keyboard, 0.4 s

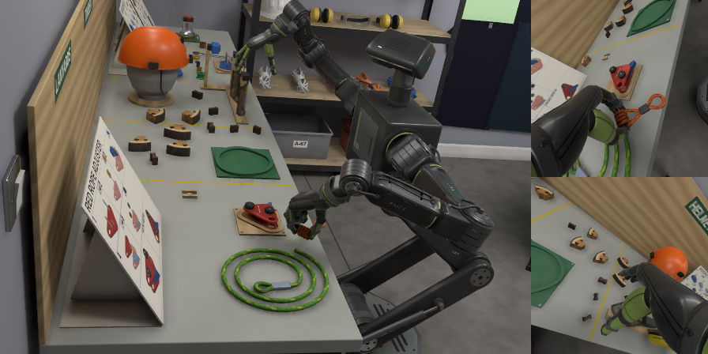R 41 578 1965, 0 100 -1, -100 0 -8, 96, tips 15 -12 123, 21 106 124, 4 106 125, -13 107 122, -28 104 102. L 187 759 1277, -1 100 2, 83 2 -56, 26, tips 16 -25 124, 24 -66 126, 7 -66 125, -10 -42 56, -22 -42 51. Base. Camera 1659, 5 44 90, 99 -12 0

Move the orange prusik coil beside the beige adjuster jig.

L> a1 f24 s1 x15
